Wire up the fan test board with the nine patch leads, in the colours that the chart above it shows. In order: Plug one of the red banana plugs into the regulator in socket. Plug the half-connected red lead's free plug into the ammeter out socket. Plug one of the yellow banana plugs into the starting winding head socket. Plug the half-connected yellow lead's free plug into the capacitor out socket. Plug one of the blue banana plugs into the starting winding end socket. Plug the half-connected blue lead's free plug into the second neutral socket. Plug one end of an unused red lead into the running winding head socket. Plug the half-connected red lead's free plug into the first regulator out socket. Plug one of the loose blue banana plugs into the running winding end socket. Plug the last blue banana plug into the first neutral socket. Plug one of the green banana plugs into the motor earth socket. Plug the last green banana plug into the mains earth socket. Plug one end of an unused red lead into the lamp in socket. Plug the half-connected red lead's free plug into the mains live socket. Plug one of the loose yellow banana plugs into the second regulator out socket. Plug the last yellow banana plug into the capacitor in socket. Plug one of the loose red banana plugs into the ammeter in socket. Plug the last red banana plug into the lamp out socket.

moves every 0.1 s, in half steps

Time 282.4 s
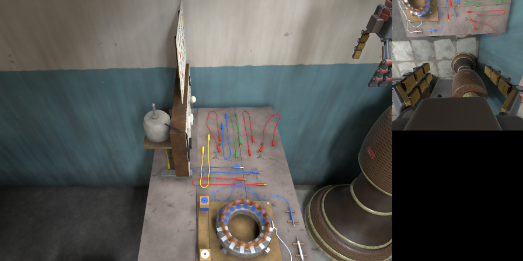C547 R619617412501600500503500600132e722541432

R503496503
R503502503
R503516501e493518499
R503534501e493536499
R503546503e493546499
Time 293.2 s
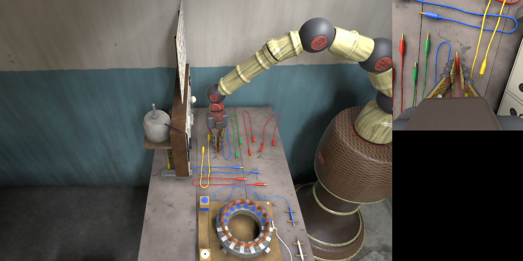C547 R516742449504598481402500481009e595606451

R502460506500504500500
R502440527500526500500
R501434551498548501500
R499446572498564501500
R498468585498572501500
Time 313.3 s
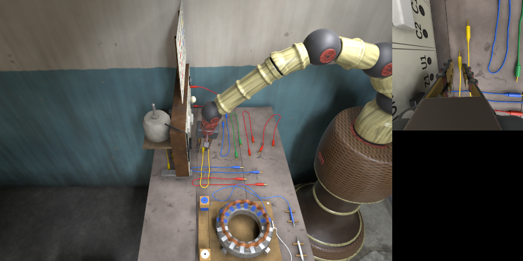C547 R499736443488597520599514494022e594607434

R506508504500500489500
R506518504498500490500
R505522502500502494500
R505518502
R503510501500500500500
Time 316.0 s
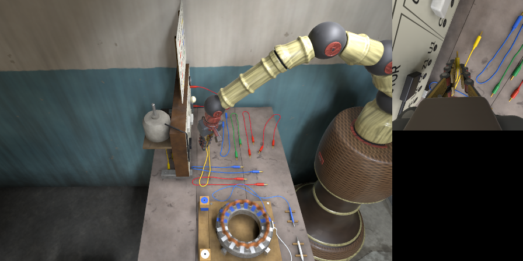C547 R502732443486598515587505549009e597602435

R514488497503422497500
R522482495503422497500
R526476496504420498500
R528472495504420498500
R526474494504424498500
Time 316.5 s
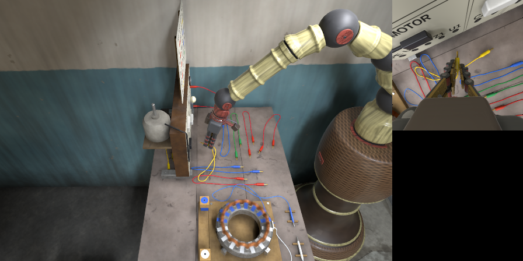C547 R507727441480598505532501595009e603594438

R502484495504434498500
R477494496503448497500
R459502500501470497500
R457504500
R470500501
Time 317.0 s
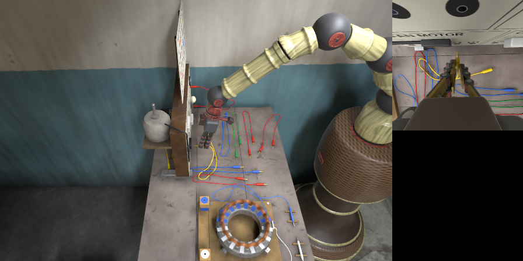C547 R499728440481598500501500600009e600597439

R486496502
hold
hold
hold
hold
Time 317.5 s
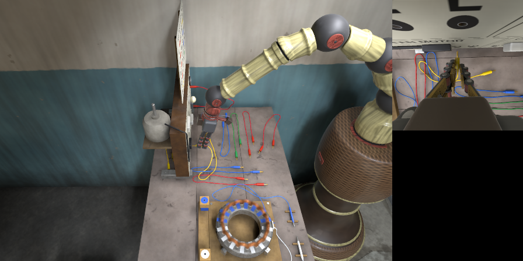C547 R498727440480598500501500600009e599598439

hold
R494494502500498500500
R486492503499496498500
R482494503
R486496502
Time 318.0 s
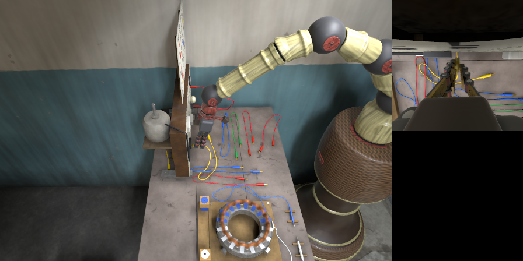C547 R495727440482598500500500600009e597600440

R494498502
R499496503501500502500
hold
hold
R493494503
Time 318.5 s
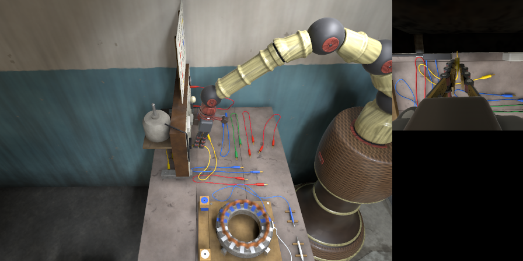C547 R494727440482598500499500600009e596601439

R486494502
R479494502500500504500
R479492502500500506500
R477488503500500517500
R473488502500500526500
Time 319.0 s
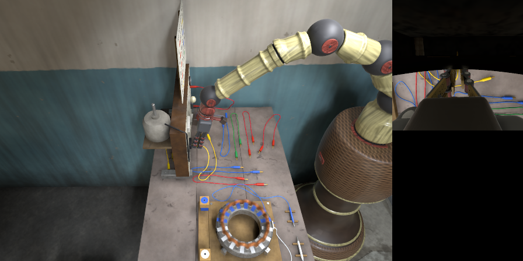C547 R493727440478598500499500600009e595602439

R473486502499500524500
hold
hold
hold
R493492503500500504513
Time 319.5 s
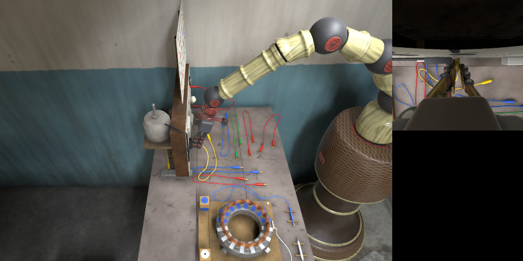C547 R492727440474596500499500600009e597601440

R501494502501500502500
R503496503501500502500
hold
hold
hold
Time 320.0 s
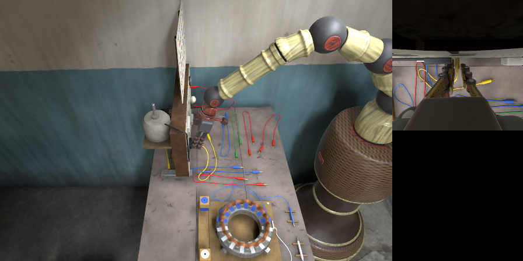C547 R492727441474596500499500600020e598600440

hold
hold
hold
hold
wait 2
R504498500
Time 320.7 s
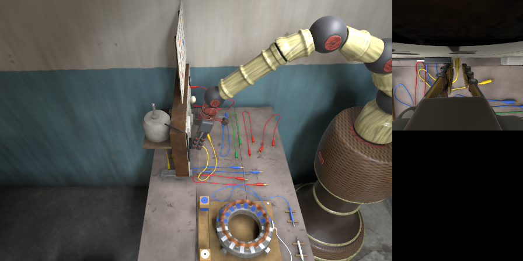C547 R492727441473596500499500600022e598600440

hold
R503496501
hold
R503494503
R514482503
R524470505500506500500
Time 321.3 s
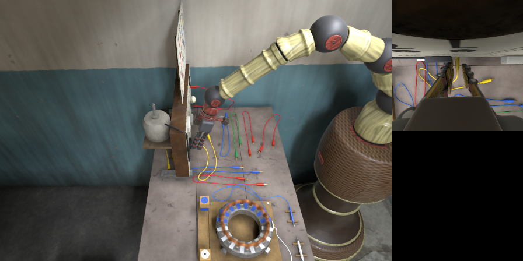C547 R493726441473596500499500600022e599598439

R536466520499530498500
R544474534498556496500
R540490544498570494500
R531502545498574494500
R528508547497576497500
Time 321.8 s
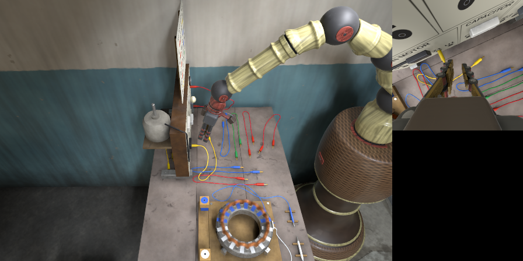C547 R502722449479597511546500589022e604594440

R528508547497576497500
R530508548497576497500
R530512546497574497500
R520536544497566497500
R509558537497556497500
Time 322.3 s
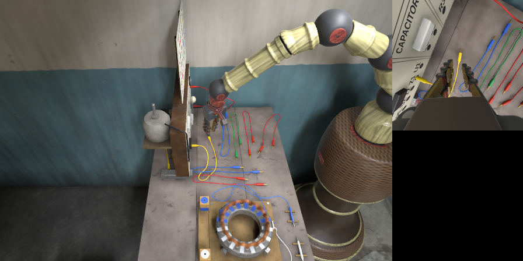C547 R509727461492598518591500540022e601597443

R498560522497534499500
R492540507
R496516500
R502502499
hold
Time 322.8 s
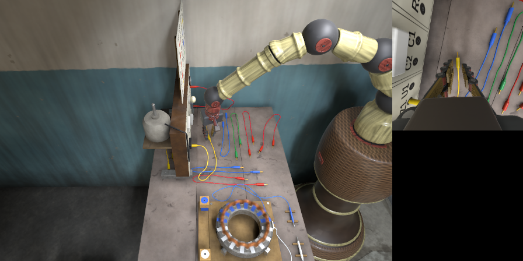C547 R508737463495598518597500526022e596604445

hold
hold
hold
R500496500
hold
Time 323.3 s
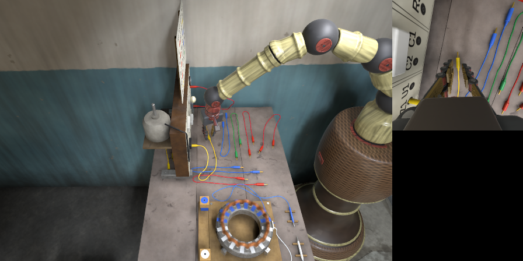C547 R507737463495598518596500526022e596605445

hold
hold
R504502500
R504508500500502500500
R506516500
R504520500
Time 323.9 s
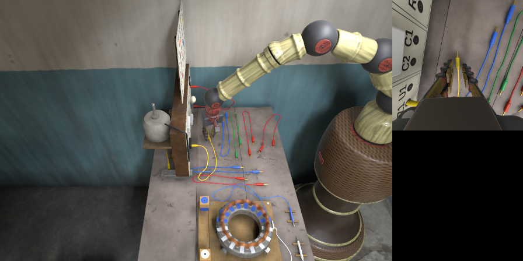C547 R508738463495598518597500526022e595606445

R503518501
R503510501
R503502501
hold
hold
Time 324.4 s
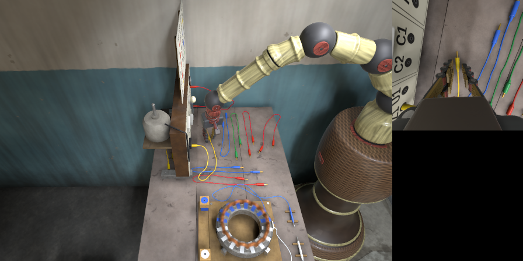C547 R508742463495598518597500526022e594607445

R503502501500500500478
R503500501
hold
hold
hold
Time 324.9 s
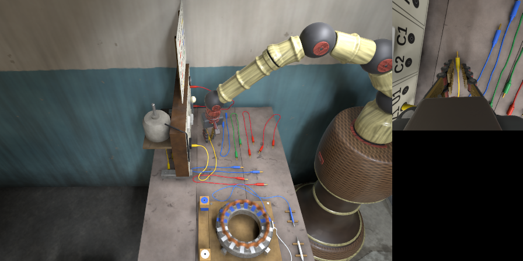C547 R508742463495598518597501525017e594607445

hold
hold
hold
hold
hold
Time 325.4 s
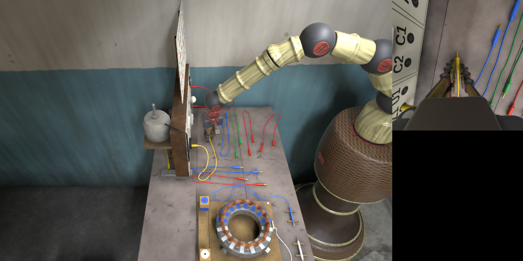C547 R508742463495598518597500526010e594607445

hold
hold
R503478501
R503458501501492497500
R502446499505468491500
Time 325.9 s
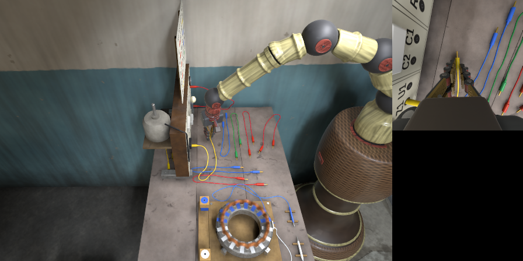C547 R508737463495598519595499531009e595605445

R504452498508444484500
R502470499513430479500
R502486499515426479500
R506490498518426482500
R507482497523426486500
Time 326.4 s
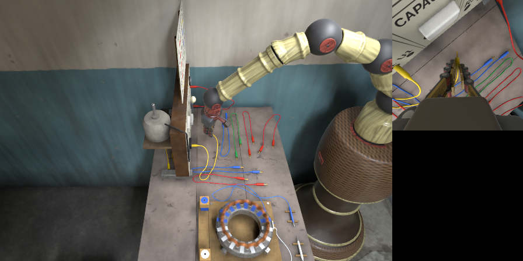C547 R508731463497596529555477580009e596603441

R514474497524424490500
R510468498523426493500
R490476497519438494500
R468490500516452496500
R454502504510472498500
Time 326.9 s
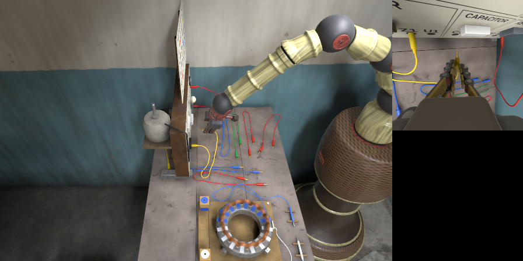C547 R505727462482590540503460592009e601598436

R456504503
R470502501
R486496502
hold
hold
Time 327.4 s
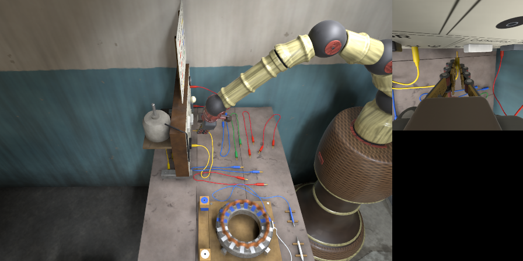C547 R499727462481590540502459591009e597602436

hold
R501498502
hold
R497496503
R491496504499500498500
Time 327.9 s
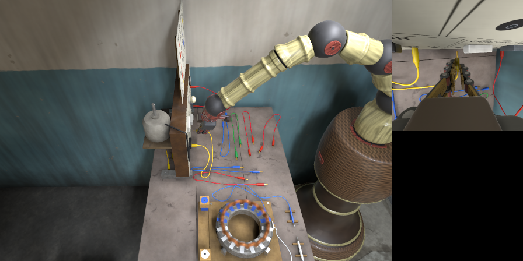C547 R498727462481590540502459591009e597602436

R489496505
R491496504
R491496504500500500500
R490496502
hold
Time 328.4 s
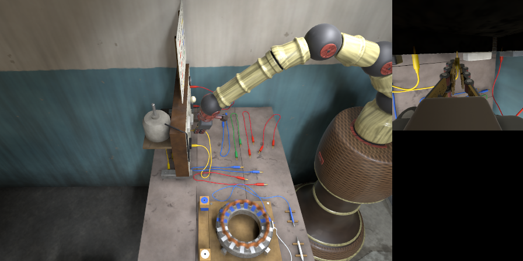C547 R495727462483590540501459591009e595604437

hold
hold
R493496503
R486496503
R482494503501500502500
R477492503500500506500
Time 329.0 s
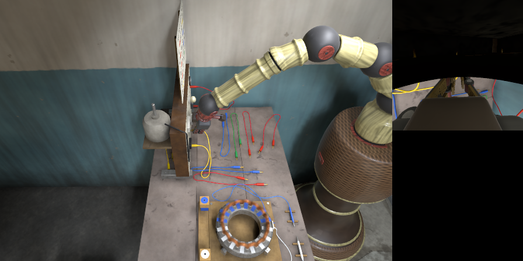C547 R494727463484590540502459591009e593606437

R476492503
R474492504
R480492504500498506500
hold
R480492504
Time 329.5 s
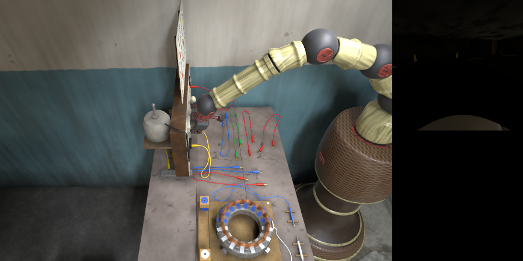C547 R492727463484590541502459591009e592608436

hold
R482492503500498506513
R490494502500498504500
R500496500501500502500
R503496501
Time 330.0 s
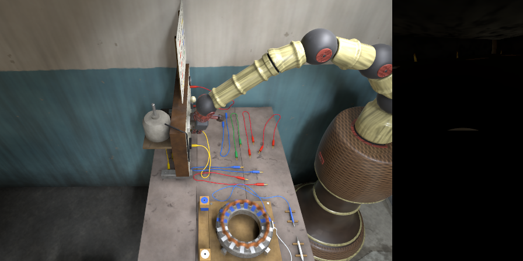C547 R492727462484590541503459591011e592608436

hold
hold
hold
hold
hold
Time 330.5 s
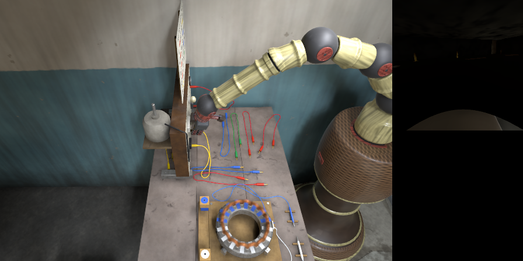C547 R492727462483590541503459591023e593607436

hold
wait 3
R503496503
hold
hold
hold
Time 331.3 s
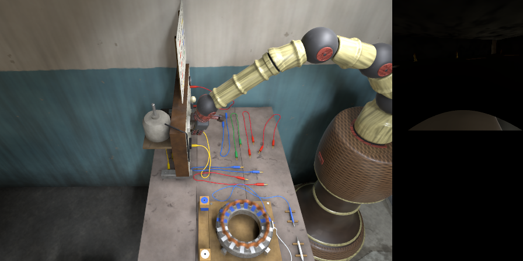C547 R492727463483590541503459591023e593607436

R514482497
R527468493497506499500
R556462505492528501500
R577470525488552503500
R579484541484566504500
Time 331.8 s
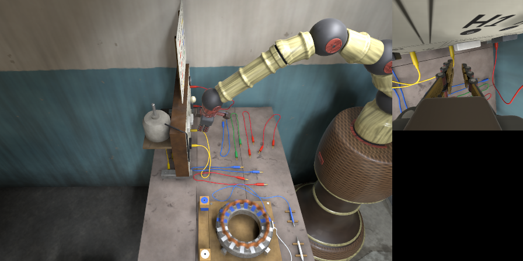C547 R500722463488591540515462591023e598599437

R567498548481574506500
R553508550480576510500
R545508547482576514500
R541506544483576516500
R539504542486574519500
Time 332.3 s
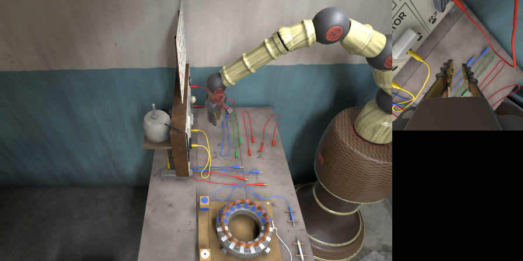C547 R515722474502596527573480565023e602596448

R538506541490574519500
R539510538492574518500
R540534534496566517500
R533556528497554514500
R521560515499532509500
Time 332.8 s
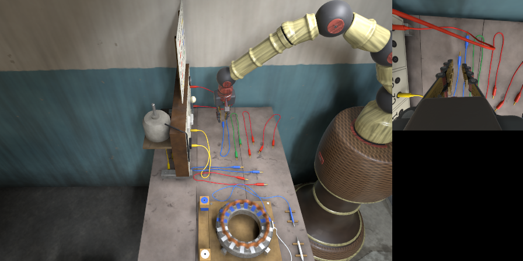C547 R526730485501598519600499503023e606595455

R507544506
R502522499
hold
R504494498500500500500
hold
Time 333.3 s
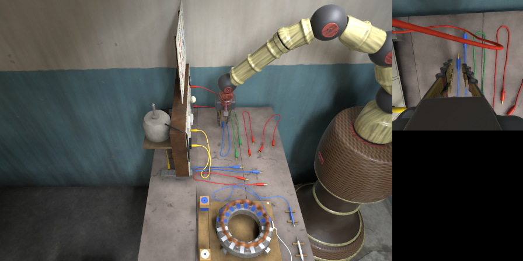C547 R526737485500598519600500498023e604598456

hold
R501502497500502496500
R504506494501504491500
R501514493500504494500
R502518495500502496500
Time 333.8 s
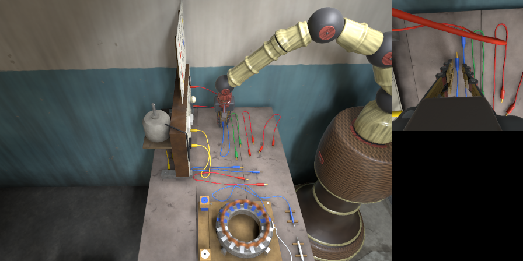C547 R527738485505598519600496496023e602601455

R504514498
R502508499
hold
hold
Re482504503
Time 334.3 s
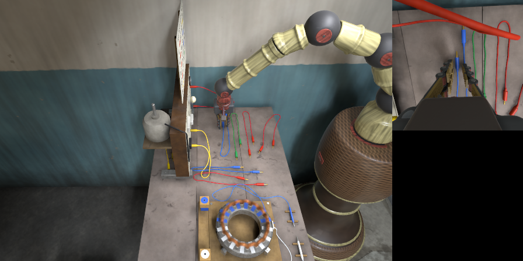C547 R527741484506598519600495495023e600603455

hold
hold
R503498501500500500478
hold
hold
hold
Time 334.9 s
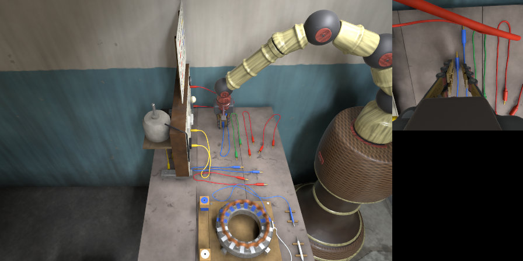C547 R527741484506598519600495495019e600602456

hold
hold
hold
hold
hold
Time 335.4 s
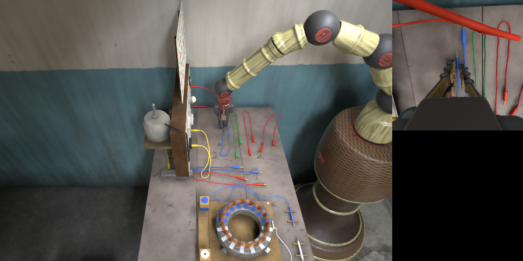C547 R527741484506598519600495495010e600602456

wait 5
R503498497
hold
hold
R502496499
hold
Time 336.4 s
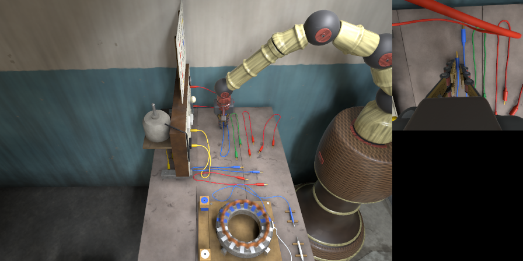C547 R527741484506598519600495495009e600602455

R502494499
R502476499
R498454496500494500500
R484430481498470501500
R469420461500446500500
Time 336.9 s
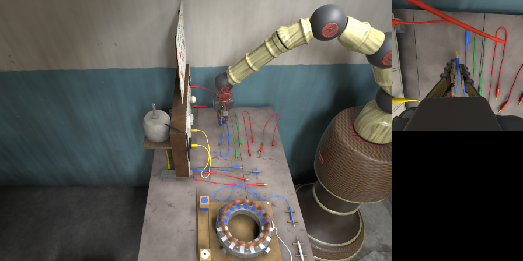C547 R524731481503598519599495510009e603597454

R461426442502430495500
R462446427504422490500
R466462406509422479500
R473474390517426474500
R480484381524426475500
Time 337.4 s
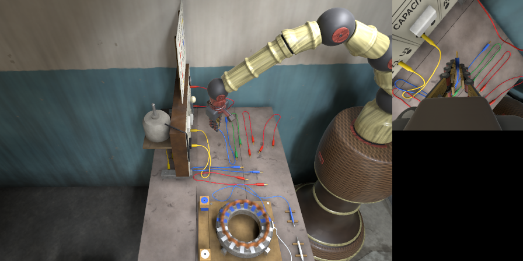C547 R514720458503596529568477570009e602595440

R486496380527426481500
R489506388521422489500
R486516398516422496500
R470524421509434501500
R451528444505450502500
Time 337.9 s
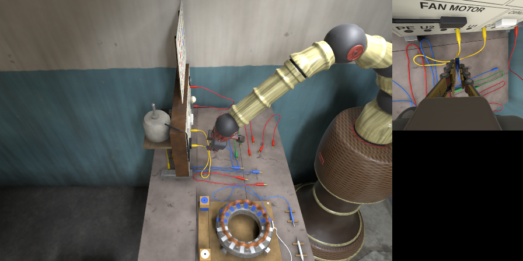C547 R508724431485590542510459591009e602597421

R444524473501472502500
R450512494
R467502505
R484496504
hold
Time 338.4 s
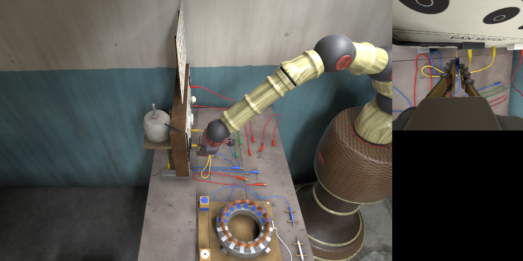C547 R498727429481590540503459591009e597604419

hold
hold
hold
hold
hold
R502496504
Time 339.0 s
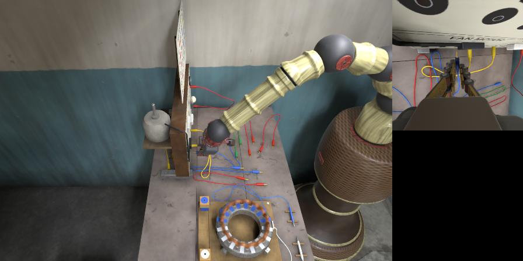C547 R498727429481589540503459591009e597604419

R502496506
hold
hold
hold
R496494502502500499500
R490494502502498499500
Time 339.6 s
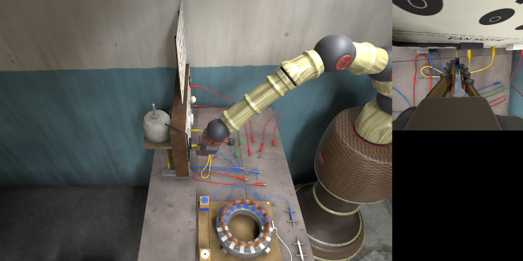C547 R498727429481589541503459591009e597604420

R489494500
R492496501
R492496501
R490496502
R493496503
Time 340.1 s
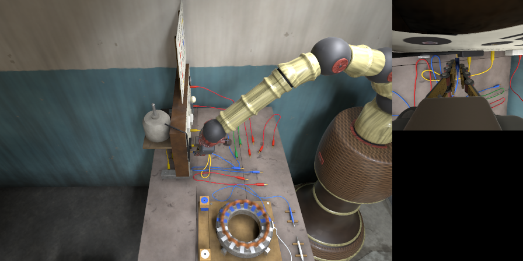C547 R495727429481589541502459591009e595606419

hold
hold
hold
R494496502
R488496503
